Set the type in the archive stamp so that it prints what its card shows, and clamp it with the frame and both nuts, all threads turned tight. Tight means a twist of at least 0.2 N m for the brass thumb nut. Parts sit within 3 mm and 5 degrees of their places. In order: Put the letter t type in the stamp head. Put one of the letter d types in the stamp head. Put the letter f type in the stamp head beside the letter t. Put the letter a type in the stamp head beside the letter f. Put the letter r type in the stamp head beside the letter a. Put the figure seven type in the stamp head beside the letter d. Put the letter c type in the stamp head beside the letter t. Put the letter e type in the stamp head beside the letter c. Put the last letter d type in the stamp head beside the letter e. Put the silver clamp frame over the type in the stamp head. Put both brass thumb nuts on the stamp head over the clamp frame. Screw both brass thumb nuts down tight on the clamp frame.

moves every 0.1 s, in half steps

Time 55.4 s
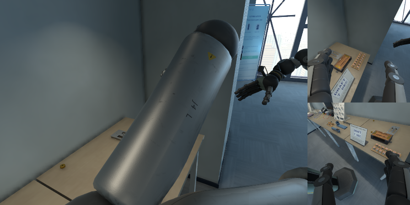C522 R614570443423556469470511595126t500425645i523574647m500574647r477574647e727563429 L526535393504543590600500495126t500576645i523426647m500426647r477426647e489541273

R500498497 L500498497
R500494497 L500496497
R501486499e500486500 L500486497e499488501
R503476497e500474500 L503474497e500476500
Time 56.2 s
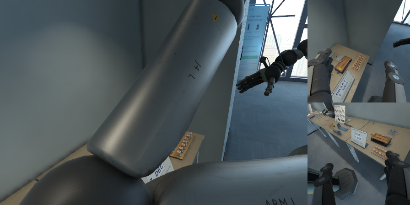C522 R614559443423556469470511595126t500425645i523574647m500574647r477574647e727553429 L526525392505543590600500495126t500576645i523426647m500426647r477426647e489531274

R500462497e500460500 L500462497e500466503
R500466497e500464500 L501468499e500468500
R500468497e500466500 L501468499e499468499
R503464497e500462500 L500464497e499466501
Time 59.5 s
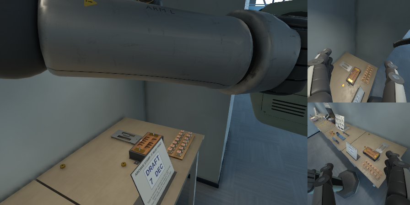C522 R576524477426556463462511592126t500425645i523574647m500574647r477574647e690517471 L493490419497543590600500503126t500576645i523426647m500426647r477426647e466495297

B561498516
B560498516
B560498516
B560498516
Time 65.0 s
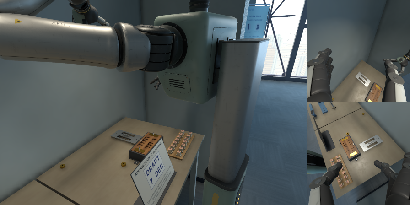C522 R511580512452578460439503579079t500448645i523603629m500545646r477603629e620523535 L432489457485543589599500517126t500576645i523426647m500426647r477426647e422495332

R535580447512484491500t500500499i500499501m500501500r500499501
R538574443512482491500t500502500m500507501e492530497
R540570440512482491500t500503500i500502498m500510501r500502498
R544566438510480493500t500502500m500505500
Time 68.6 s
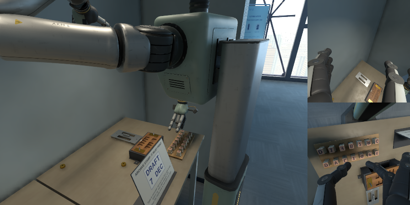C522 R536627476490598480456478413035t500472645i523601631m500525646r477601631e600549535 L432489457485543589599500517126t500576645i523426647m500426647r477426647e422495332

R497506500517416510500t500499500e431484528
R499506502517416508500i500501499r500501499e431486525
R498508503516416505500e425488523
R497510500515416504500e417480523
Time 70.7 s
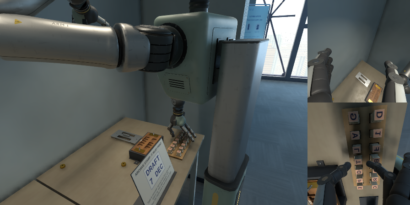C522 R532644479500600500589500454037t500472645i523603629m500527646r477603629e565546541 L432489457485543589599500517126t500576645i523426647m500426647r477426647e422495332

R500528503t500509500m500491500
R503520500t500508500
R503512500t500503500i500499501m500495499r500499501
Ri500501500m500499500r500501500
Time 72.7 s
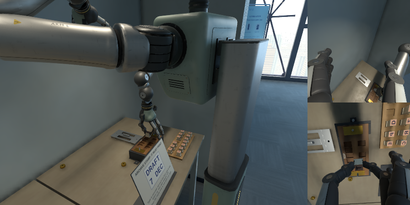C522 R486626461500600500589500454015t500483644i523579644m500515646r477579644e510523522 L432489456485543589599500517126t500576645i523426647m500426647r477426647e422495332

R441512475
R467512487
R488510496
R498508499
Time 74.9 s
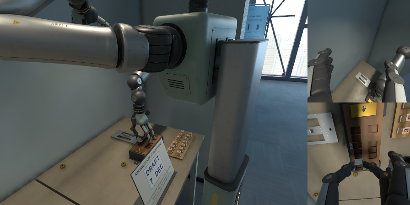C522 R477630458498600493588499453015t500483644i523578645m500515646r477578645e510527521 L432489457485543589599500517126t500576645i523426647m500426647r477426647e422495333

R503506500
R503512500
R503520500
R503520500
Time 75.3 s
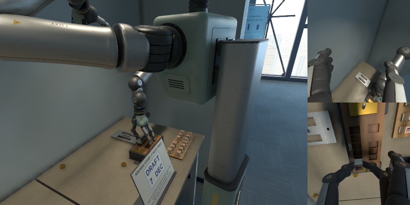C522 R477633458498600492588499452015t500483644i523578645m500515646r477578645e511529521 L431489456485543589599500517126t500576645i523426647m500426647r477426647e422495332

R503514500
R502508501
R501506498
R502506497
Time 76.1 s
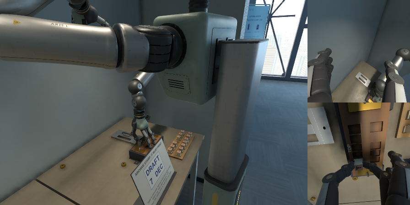C522 R477637458497600492588499452015t500483644i523578645m500515646r477578645e511531520 L432489456485543589599500517126t500576645i523426647m500426647r477426647e422495332

hold
hold
hold
R503500500t500505499m500493498
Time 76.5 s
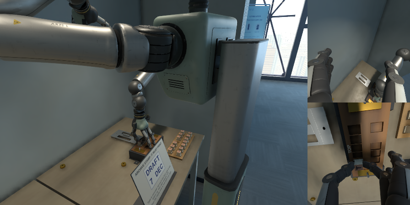C522 R477638458497600492588499452015t500483644i523578645m500515646r477578645e511532520 L432489457485543589599500517126t500576645i523426647m500426647r477426647e422495332

Rt500501500m500499500
R503500500t500499500m500501500
hold
R503498500t500499499m500500499
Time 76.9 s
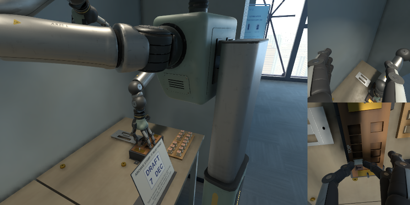C522 R477638458497600492588499452018t500481645i523578645m500517646r477578645e511532520 L432489457485543589599500517126t500576645i523426647m500426647r477426647e422495332

Rt500499500m500501500
Rt500495500i500502499m500505500r500502499
R502494501t500491500i500512494m500509500r500512494
R502476501i500517491r500517491
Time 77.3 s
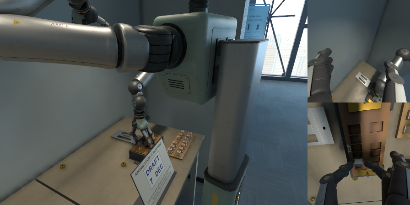C522 R477638458497600492588499452027t500477645i523582643m500521646r477582643e511531520 L432489457485543589599500517126t500576645i523426647m500426647r477426647e422495332

R509458502i500516490r500516490
R532450507504500498500i500511492r500511492
R559450515508500496500i500507494r500507494e506464519
R581466522511498496500i500508493m500501501r500508493e510470520
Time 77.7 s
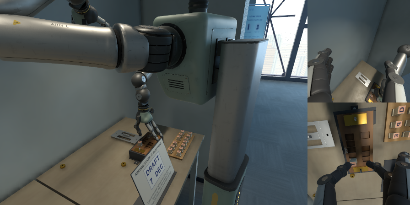C522 R485627460499600496588499452037t500472644i523598634m500526646r477598634e512525523 L432489456485543589599500517126t500576645i523426647m500426647r477426647e422495332

R593484526512498494500
R601498526513498492500i500504496r500504496
R599506525513500492500i500504496r500504497
R597514524512500494500e500500500
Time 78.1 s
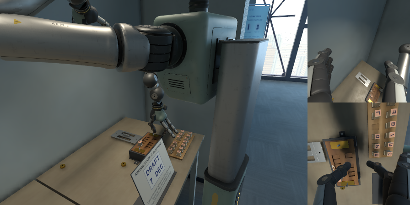C522 R506627465504600505588499453038t500472644i523600632m500527647r477601631e515525526 L432489457485543589599500517126t500576645i523426647m500426647r477426647e422495332

R597522524514500495500i500502498e487496490
R590536523512498494500r500501499e495520486
R584548521512498494500e504544491
R561554516508500496500e512550491
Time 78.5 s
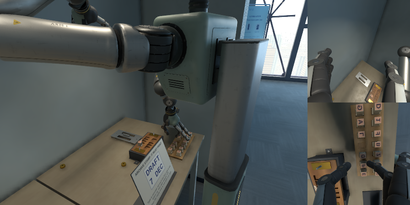C522 R525636470507599514589500454038t500472644i523598633m500527647r477603629e514529524 L432489456485543589599500517126t500576645i523426647m500426647r477426647e422495332

R534552508504500498500i500503498e521550499
R515538504e522538501
R507522500i500504496
R503508500500500500500
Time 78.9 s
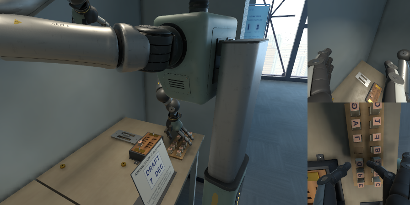C522 R528644471508598515589500454038t500472644i523601630m500527647r477603629e517537524 L432489457485543589599500517126t500576645i523426647m500426647r477426647e422495332

hold
hold
hold
hold
R501514496t500502501m500496500
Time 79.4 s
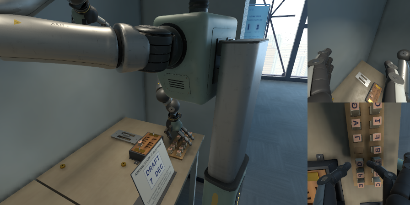C522 R527644471508598515589500454038t500472644i523603629m500527647r477603629e517537524 L432489457485543589599500517126t500576645i523426647m500426647r477426647e422495332

R500526493t500506501m500492500
R501526496t500509500m500490499
R501518498t500511500m500494500
R503510500t500506500m500495500
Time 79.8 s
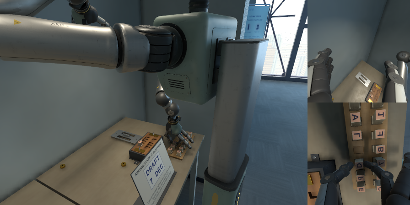C522 R527649470508598516589500454022t500479645i523603629m500518647r477603629e518541522 L432489456485543589599500517126t500576645i523426647m500426647r477426647e422495332

Rt500505500m500496500
Rt500503499i500499501m500494498r500499501
Rt500507497i500496504m500488495r500495505
R503486500t500510496i500494505m500483493r500494505
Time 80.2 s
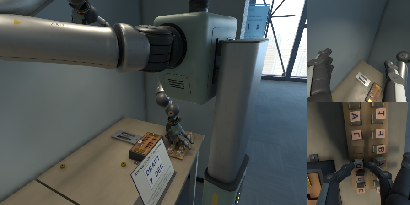C522 R527649470508598515589500454015t500483645i523601631m500516646r477600631e518541522 L432489457485543589599500517126t500576645i523426647m500426647r477426647e422495332

R502468501i500494505r500494505
R497440500500510503500t500510496i500494505r500494505
R490424503499524504500i500494505r500494505
R479430504498550509500i500493505r500493505
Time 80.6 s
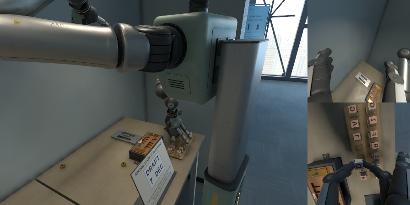C522 R525636470507599514582502443015t500483644i523594637m500515646r477593637e517534525 L432489456485543589599500517126t500576645i523426647m500426647r477426647e422495332

R468446506499574514500
R462462507499588514500e519470527
R464474508496588512500i500496503r500497502e525474527
R464482505494588511500i500495503r500497502
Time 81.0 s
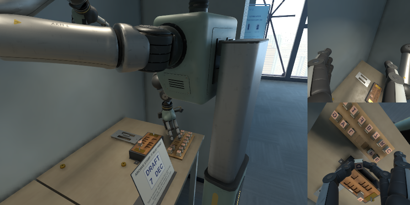C522 R517628472504600508531506405015t500483644i523588641m500515646r477588640e521527531 L432489457485543589599500517126t500576645i523426647m500426647r477426647e422495332

R464484505494588511500i500497502
R461488505494590511500i500500499
R461490505494588508500i500500499
R462492507494588505500i500498501
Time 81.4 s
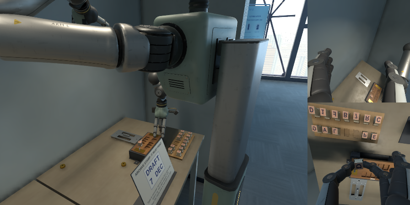C522 R508626473501600501465501406015t500483644i523585642m500515646r477586642e528527535 L432489457485543589599500517126t500576645i523426647m500426647r477426647e422495332

R462492507492588504500i500494503e524498515
R462494507492590504500e524500515
R462496504490590503500e523506513
R464500505489590502500i500497501e522512507
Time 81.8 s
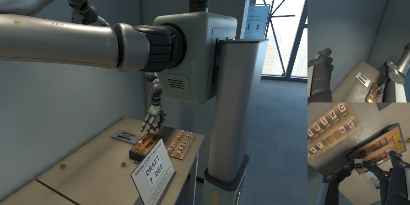C522 R500625474498600496419496441015t500483644i523580644m500515646r477586642e532527538 L432489457485543589599500517126t500576645i523426647m500426647r477426647e422495332

R462500507487590500500
R462502507487588498500
R464504505488586496500
R466506505488580496500
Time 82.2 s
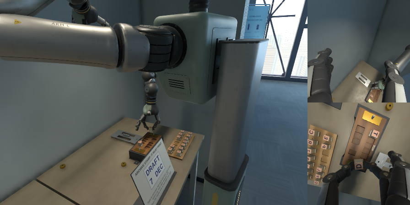C522 R490626475494599488401495512015t500483644i523578645m500515646r477586642e537531539 L432489457485543589599500517126t500576645i523426647m500426647r477426647e422495332

R469510504488572496500e510514500
R479510504491552496500
R486508502494532498500
R496508499498514499500
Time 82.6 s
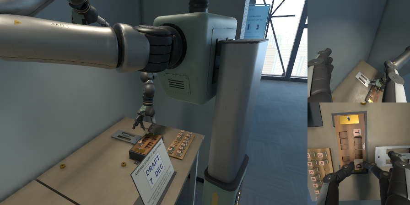C522 R485628476492598484411500545015t500483644i523578645m500515646r477586642e538534539 L432489457485543589599500517126t500576645i523426647m500426647r477426647e422495332

R500508500500506500500
R503504500
hold
hold
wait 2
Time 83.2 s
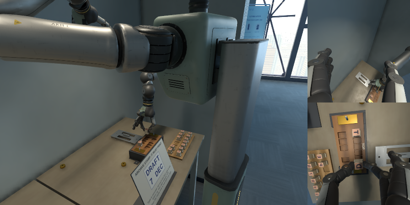C522 R485629476492598484411500546015t500483644i523578645m500515646r477586642e538535538 L432489457485543589599500517126t500576645i523426647m500426647r477426647e422495332

R504510498502500501500
R504520498502500504500
R504524498
R503522500
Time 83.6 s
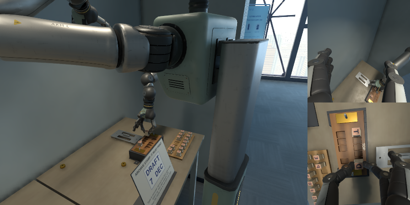C522 R486633476490598485411498546015t500483644i523578645m500515646r477586642e539537538 L432489457485543589599500517126t500576645i523426647m500426647r477426647e422495332

R501518498
R500514500
R502510501
R504508501
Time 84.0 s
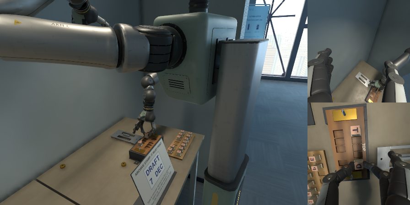C522 R485636476490598485411498546015t500483644i523578645m500515646r477586642e539539537 L432489457485543589599500517126t500576645i523426647m500426647r477426647e422495332

R504506501
R504506501
R503506500
R502506501
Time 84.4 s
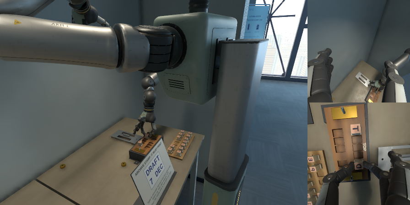C522 R486638476490598485411498546015t500483644i523578645m500515646r477586642e540540537 L432489457485543589599500517126t500576645i523426647m500426647r477426647e422495332

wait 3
R503502500t500507497m500488496
Rt500503499m500496499
Rt500499500m500501500
hold
Rt500499500
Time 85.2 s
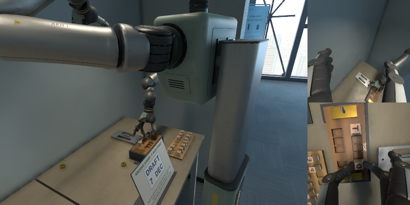C522 R486638476490598485411498546017t500482644i523578645m500517646r477586642e540540537 L432489457485543589599500517126t500576645i523426647m500426647r477426647e422495332

Rt500499500m500501500
R502498501t500497500m500503500
R503492500t500492500i500508496m500507500r500505496
R503474500t500491500i500516491m500509500r500509494
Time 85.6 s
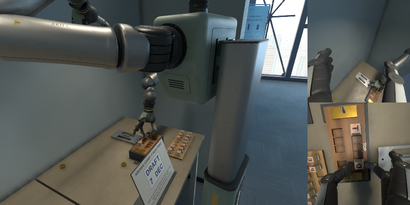C522 R486638476490598485411498546027t500477645i523582643m500522646r477588640e540540537 L432489457485543589599500517126t500576645i523426647m500426647r477426647e422495332

R507456500i500516490r500513491
R539452502502500497500i500515490r500510492e512472517
R576458505505500496500m500501500e529472522
R602474507506500495500i500507495r500504497
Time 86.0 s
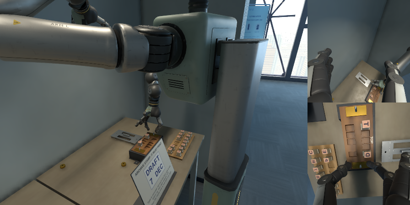C522 R494629476491599487411498546037t500472645i523599632m500527646r477597634e543535540 L431489457485543589599500517126t500576645i523426647m500426647r477426647e422495332

R608490509506500495500r500503498
R612500507508500493500
R610504508509500494500i500502498r500504496
R611512506509500494500
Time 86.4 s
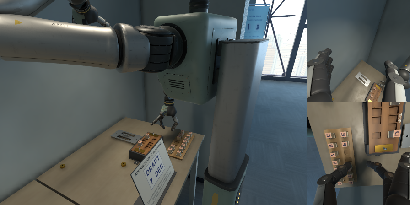C522 R520629479495600494411499546038t500472645i523601631m500527646r477600631e556535544 L432489457485543589599500517126t500576645i523426647m500426647r477426647e422495332

R608518507506500495500r500503497e564506506
R608526507506500495500
R601536506506500495500
R580548503505500496500
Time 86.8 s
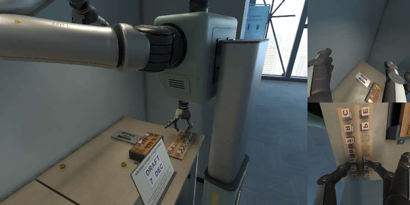C522 R540634480499600498411500546038t500472645i523601631m500527646r477602629e571538545 L432489457485543589599500517126t500576645i523426647m500426647r477426647e422495332

R553552503504500498500
R526540502
R510524500
R501510498
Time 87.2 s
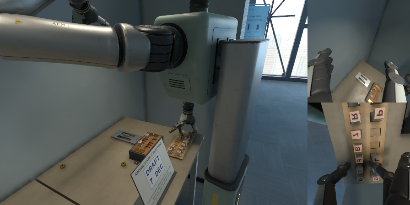C522 R547643481500600500411500546038t500472645i523601631m500527646r477602629e579541543 L432489457485543589599500517126t500576645i523426647m500426647r477426647e422495332

hold
hold
hold
hold
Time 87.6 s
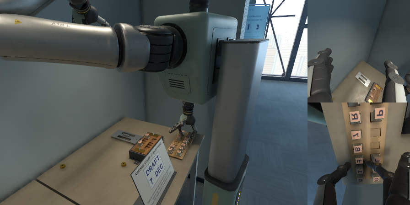C522 R547644481500600500411500546038t500472645i523601631m500527646r477602629e580541543 L432489457485543589599500517126t500576645i523426647m500426647r477426647e422495332

hold
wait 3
R500500500
hold
R500498497
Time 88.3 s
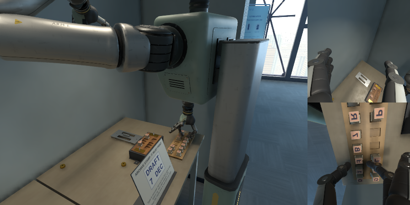C522 R547644481500600500411500546038t500472645i523601631m500527646r477602629e580541543 L432489457485543589599500517126t500576645i523426647m500426647r477426647e422495332

hold
R501500498
R503502500t500501500i500502498m500498500
R502514497500498500500t500504500m500495500
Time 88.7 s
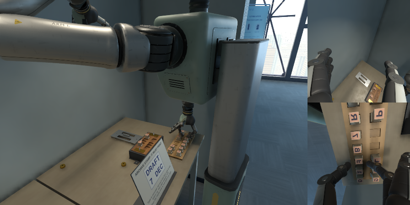C522 R547644480500600500411500546036t500472645i523601631m500526646r477602629e579541543 L432489457485543589599500517126t500576645i523426647m500426647r477426647e422495332

R502526497t500508500m500492500
R500526497t500511500i500502498m500490500e492508497
R501518498t500502500m500497499
R501510498t500505498i500500499m500491497r500497503
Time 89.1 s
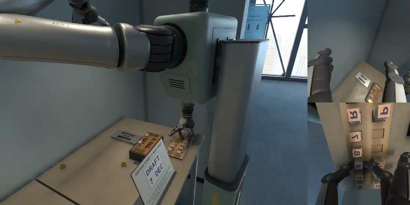C522 R547649480500600500411500546020t500480645i523600631m500518646r477602629e578543542 L432489457485543589599500517126t500576645i523426647m500426647r477426647e422495332

Rt500501500i500503498m500498500r500501500
Rt500504501m500498501
Rt500501500i500503497m500499500r500500499
R500486500t500505498i500498502m500492496r500497502
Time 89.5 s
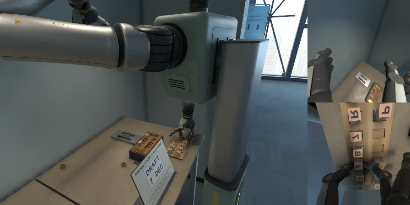C522 R547649480500600500411500546018t500481645i523602630m500516646r477600631e579543542 L432489457485543589599500517126t500576645i523426647m500426647r477426647e422495332

R500468500500498500500t500508497i500494505m500485494r500495504
R494442498500490500500t500508497m500487495r500494504
R482422494500476500500t500509497i500494505m500486495r500495503
R462430491500448500500i500494505r500497502e414478508
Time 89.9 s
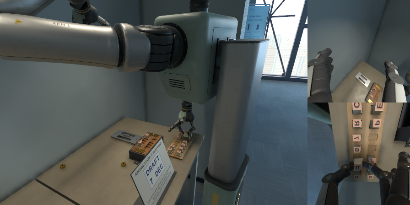C522 R544636479499600499406500533015t500482644i523595635m500514645r477588640e575540544 L432489457485543589599500517126t500576645i523426647m500426647r477426647e422495332

R444448488501424498500t500510497i500493505e387484500
R433464482501410498500r500502499e375480493
R433474482500410500500e381466485
R433480482500410500500i500497502r500502499e396466484
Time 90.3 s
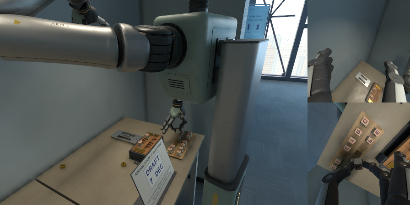C522 R529628476500600500405500468015t500482644i523589640m500515646r477588640e550534543 L431489457485543589599500517126t500576645i523426647m500426647r477426647e422495332

R436484482500412500500i500496502e417476480
R436488482500412500500e417464477
R438490483499412502500e422456474
R435492483499412502500i500496502e434462475
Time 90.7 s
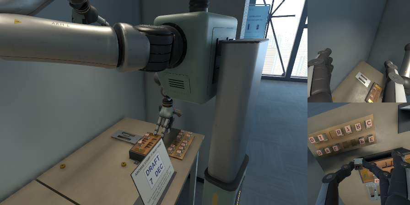C522 R517626472500600500439500421015t500482644i523585642m500515646r477589640e532527538 L432489457485543589599500517126t500576645i523426647m500426647r477426647e422495332

R435494483500412500500
R435494483500410500500
R436496482499410502500i500497501
R436498482499410502500
